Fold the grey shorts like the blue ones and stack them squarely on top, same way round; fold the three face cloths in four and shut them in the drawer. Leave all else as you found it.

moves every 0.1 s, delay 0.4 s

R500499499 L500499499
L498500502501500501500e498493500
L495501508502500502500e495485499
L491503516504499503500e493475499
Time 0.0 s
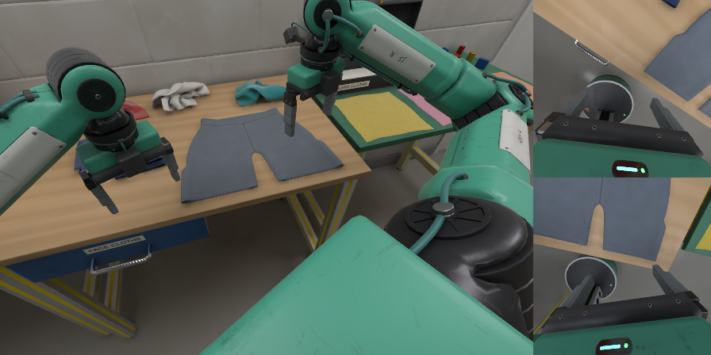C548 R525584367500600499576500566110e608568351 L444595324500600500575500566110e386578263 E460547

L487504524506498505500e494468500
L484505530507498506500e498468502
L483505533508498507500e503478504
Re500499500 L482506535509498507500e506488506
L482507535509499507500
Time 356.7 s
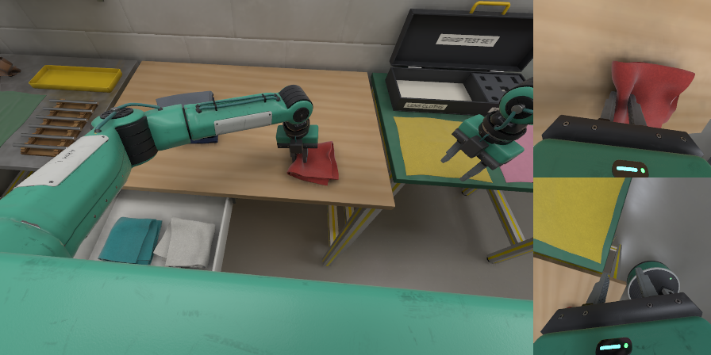C558 R620632338500600500543500410050e661559257 L527658365517599498598483486021e432595331 E505557

L501501499500500501492
L502501499500500501492
L502502499500500500492
hold
L500501499
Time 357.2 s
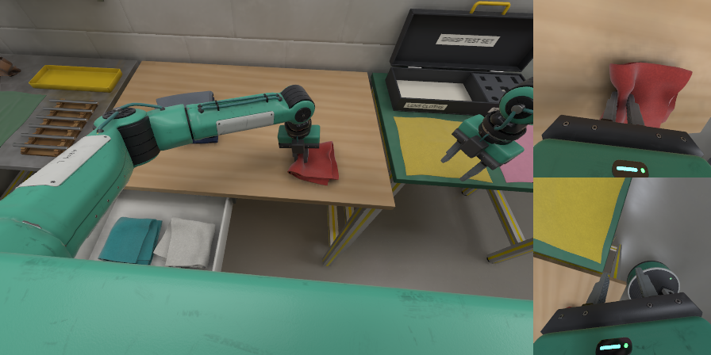C558 R620632338500600500543500410050e661559257 L528658365516599498598483486017e433595331 E505557

hold
hold
L499502499
hold
hold
hold
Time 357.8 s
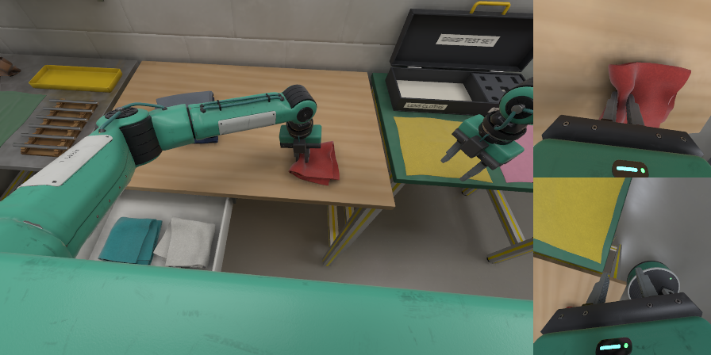C558 R620632338500600500543500410050e661559257 L529658365516599498598484486016e434595331 E505557

hold
L501495498500500501500
L504488498500500502500
L507479498500499503500
L507471498501499504500
L508463497501499504500
L508460496501499504500
L505462496500498504500e513478507
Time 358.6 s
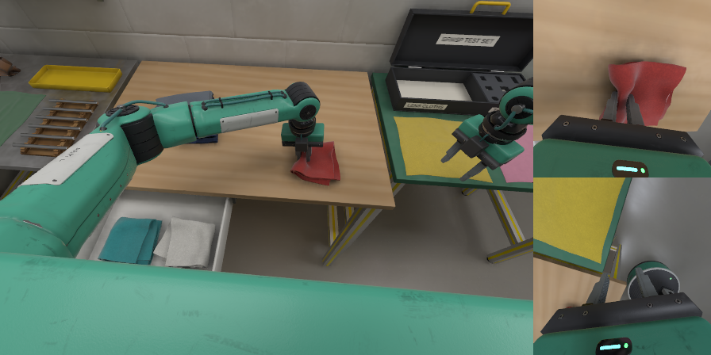C558 R620632338500600500543500410050e661559256 L530655365514599498598485486016e435594332 E505557

L501467495500498504500e508479506
L489471493500498503500
L477475491500498502500
L465478491
L459481489500499502500
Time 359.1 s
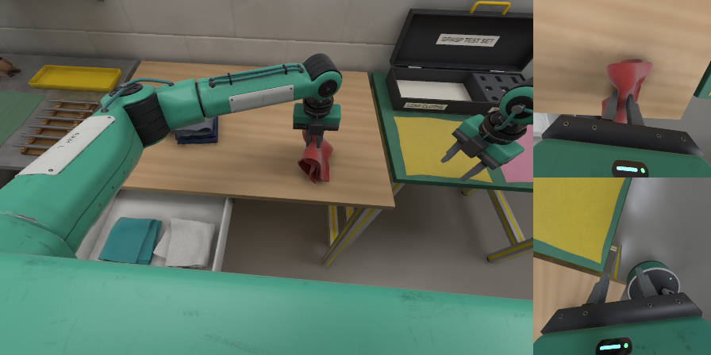C558 R620632338500600500543500410050e661559256 L534637364507600499599492489016e441585335 E505557

L457487487500498502500
L459492487
L461496486e464499493
L463498486e466498492
L464499485e465500490
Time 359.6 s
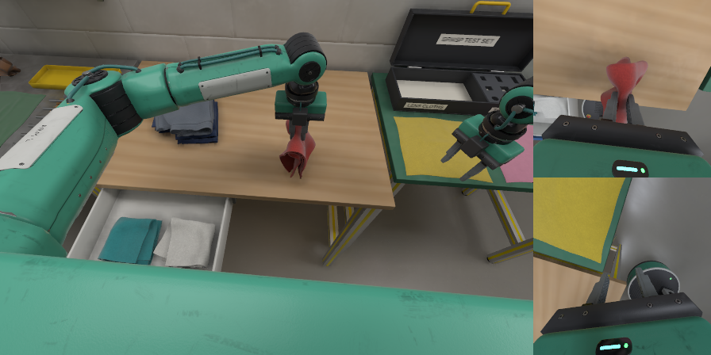C558 R620632338500600500543500410050e661559256 L519625359504600500600496491016e429579336 E505557

L464500484e467501489
L463500483e465501487
L463499483499500500500e465500485
L464499482499500499500e465500483
L464499482e464499481
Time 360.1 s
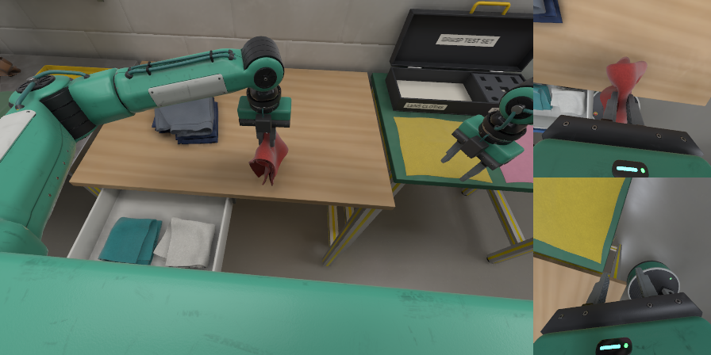C558 R620632338500600500543500410050e661559256 L500624351504600500600496492016e409579332 E505557

L464499481
L464499481500500500500
L464500481
L464500481
L465499481500499499500
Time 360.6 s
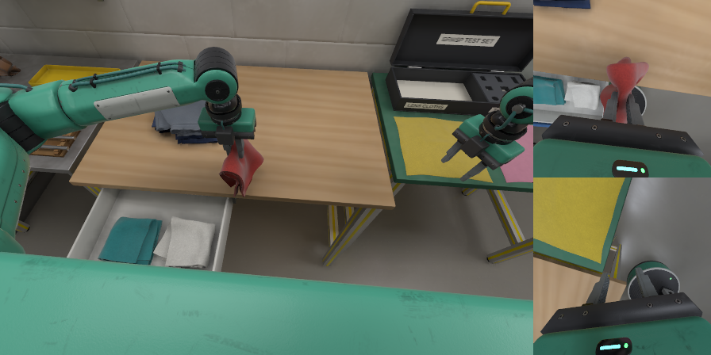C558 R620632338500600500543500410050e662559256 L481624342505600499600495492016e390578323 E505557

L465499481
L465500481499500499500
L467501481499500498500
L467503482500500498500
L467506481500500498500
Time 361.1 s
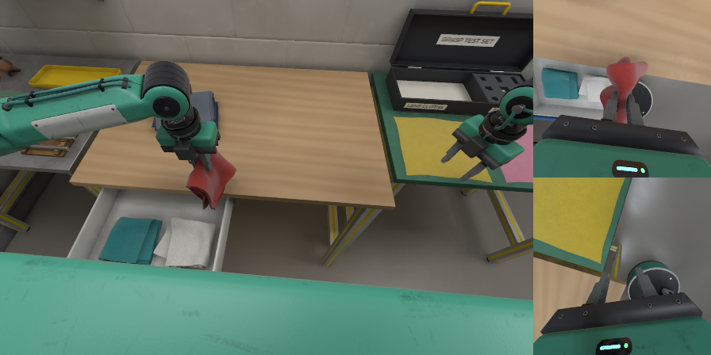C558 R620632338500600500543500410050e662559256 L462624332506600500600494493016e372577309 E505557

L468509481499500498500
L468511480499500497500
L469513481500500497500
L469514481500500497500
L471514482
